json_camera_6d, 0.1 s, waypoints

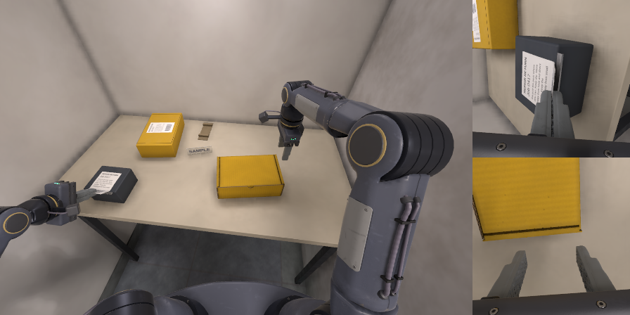R 170 -25 700, 0 68 74, -5 -74 67, 56. L -472 114 628, 10 -10 99, -8 99 11, 0. Base. Head 0 46. Camera 630, 0 -69 -72
{"right": {"position": [0.170, -0.025, 0.700], "rotation": [-0.999, 0.038, -0.032, -0.050, -0.736, 0.675], "gripper": 0.056}, "left": {"position": [-0.472, 0.114, 0.628], "rotation": [0.992, 0.089, -0.095, -0.078, 0.991, 0.113], "gripper": 0.000}, "base": [0.000, 0.000, 0.000], "head": [0.000, 0.804]}

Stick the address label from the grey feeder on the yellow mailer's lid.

{"right": {"position": [0.171, -0.025, 0.701], "rotation": [-0.999, 0.038, -0.033, -0.050, -0.736, 0.675], "gripper": 0.056}, "left": {"position": [-0.473, 0.115, 0.628], "rotation": [0.992, 0.086, -0.095, -0.075, 0.991, 0.112], "gripper": 0.000}, "base": [0.000, 0.000, 0.001], "head": [0.003, 0.800]}
